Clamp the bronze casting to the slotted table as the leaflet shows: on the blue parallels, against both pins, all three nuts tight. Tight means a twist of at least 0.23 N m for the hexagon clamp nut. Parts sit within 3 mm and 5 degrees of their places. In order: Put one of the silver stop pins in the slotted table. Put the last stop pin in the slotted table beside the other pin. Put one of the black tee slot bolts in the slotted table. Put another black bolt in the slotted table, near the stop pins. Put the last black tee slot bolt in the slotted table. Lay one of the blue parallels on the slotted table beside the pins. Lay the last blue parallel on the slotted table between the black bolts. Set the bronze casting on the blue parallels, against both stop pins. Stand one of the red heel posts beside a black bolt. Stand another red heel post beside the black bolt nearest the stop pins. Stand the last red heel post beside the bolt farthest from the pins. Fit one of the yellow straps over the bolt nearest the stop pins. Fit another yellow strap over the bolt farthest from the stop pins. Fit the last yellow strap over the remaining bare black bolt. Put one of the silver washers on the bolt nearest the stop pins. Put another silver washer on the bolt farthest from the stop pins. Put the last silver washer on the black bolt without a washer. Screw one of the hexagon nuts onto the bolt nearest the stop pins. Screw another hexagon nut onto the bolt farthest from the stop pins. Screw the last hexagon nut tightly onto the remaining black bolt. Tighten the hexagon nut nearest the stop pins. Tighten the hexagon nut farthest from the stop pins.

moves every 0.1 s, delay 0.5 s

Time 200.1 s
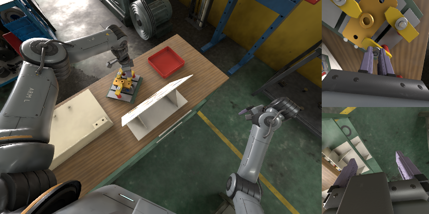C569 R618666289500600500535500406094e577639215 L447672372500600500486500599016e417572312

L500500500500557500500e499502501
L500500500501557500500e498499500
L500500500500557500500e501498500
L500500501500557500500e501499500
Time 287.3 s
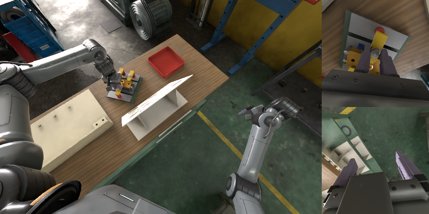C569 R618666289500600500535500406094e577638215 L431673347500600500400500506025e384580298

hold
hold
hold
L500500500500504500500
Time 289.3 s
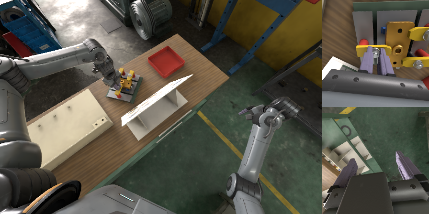C569 R622668291500600500535500407094e582641217 L435675350500600500555500584016e389576301

L500500499500557500500e503490503
L500500499500557500500
L500500500500557500500
L500500500500557501500
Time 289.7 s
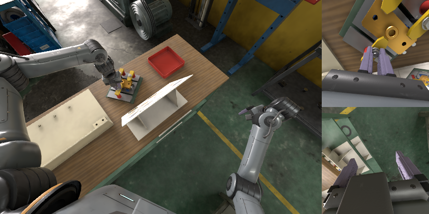C569 R618666289500600500535500406094e577638215 L431673348500600500599500512016e386571300

L500500500500557501500
L500500500500557500500
L499500500500557500500e504489502
L500500500500553500500
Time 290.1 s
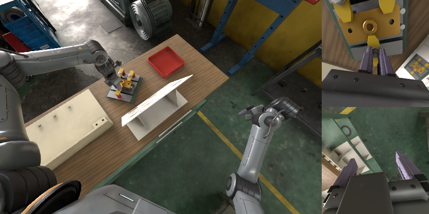C569 R618666289500600500535500406094e577638215 L431673348500600500573500432016e387568301

L500500500500533500500
hold
L500500500500501500500
hold
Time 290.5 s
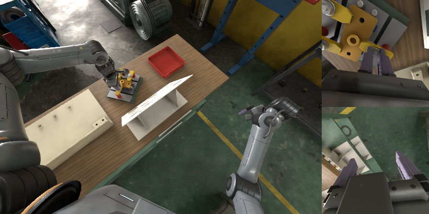C569 R618666289500600500535500406094e577639215 L431673348500600500494500400016e388565301

L500500500500500500510
L500500500500500500509
hold
hold
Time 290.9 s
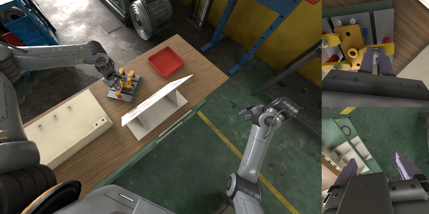C569 R618666289500600500535500406094e577638215 L431673348500600500446500416016e389562302

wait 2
L500500500500496500500
L500500500500476500500
L500500500500454500500
L500500500500445500500
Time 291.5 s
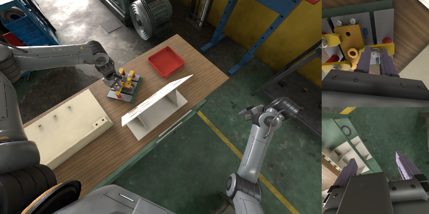C569 R618666289500600500535500406094e577638215 L431673348500600500446500416025e389562302

L500500500500444500500
L500500500500443500500
L499500500500443500500e498504500
L499500500500443500500
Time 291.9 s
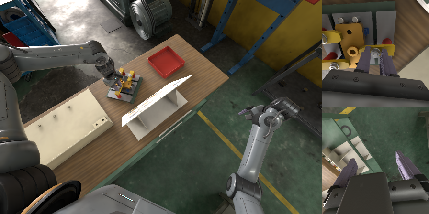C569 R618666289500600500535500406094e577638215 L431673348500600500460500408025e389563302

L500500500500443500500
L500501500500443500500
L501500500500443500500
L500500500500443500500
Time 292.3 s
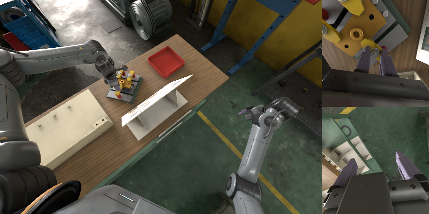C569 R618666289500600500535500406094e577638215 L431673348500600500543500410025e387567301

L500500500500443500500
L500500500500443500500e499503499
L500500500500444500500
L500500500500444500500
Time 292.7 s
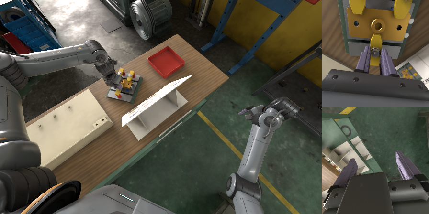C569 R618666289500600500535500406094e577639215 L431674348500600500597500475025e386570300

L500500499500443500500
L500500500500443500500
L500500500500443500500e501504501
L500500500500443500500
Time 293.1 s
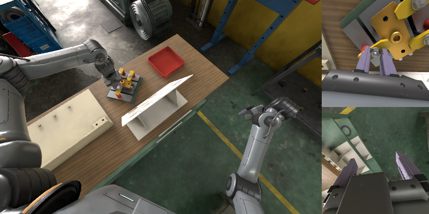C569 R618666289500600500535500406094e577639215 L431673348500600500581500559025e385573299

L500500500500444500500
L500500500500443500500
L500500500500443500500
L500500500500443499500e500502500
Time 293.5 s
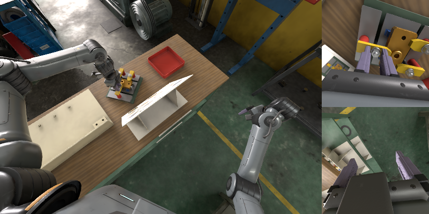C569 R618666289500600500535500406094e577638215 L431673348500600500508500600025e384576299

L500500500500447499500
L500500500500467500500
hold
hold
